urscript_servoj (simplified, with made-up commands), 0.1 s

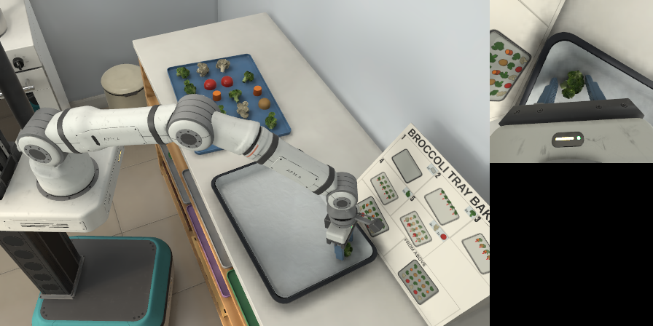R joints 11 65 54 -6 47 22, 817 -166 21, 23 -12 -97, -50 -87 -1, 54. Torso joints 534. Base. Camera 514 -705 1030, 3 63 -78, 100 0 4
servoj([0.1939, 1.1271, 0.9453, -0.1054, 0.8232, 0.3917])
rq_move(130)
set_torso([0.534])
set_base([0.000, 0.000, 0.0000])

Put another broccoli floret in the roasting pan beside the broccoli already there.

servoj([0.1939, 1.1156, 0.9466, -0.1045, 0.8329, 0.3904])
set_base([0.000, 0.000, 0.0001])
